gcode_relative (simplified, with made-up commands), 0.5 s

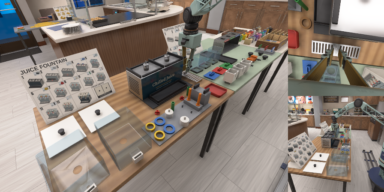R 702 -697 66, 0 0 -100, 91 -42 0, 22. Base. Camera 518 269 558, 39 -69 -61, -89 -45 -6

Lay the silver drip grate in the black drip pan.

G91 G1 X0.3 Y0.2 Z-18.7
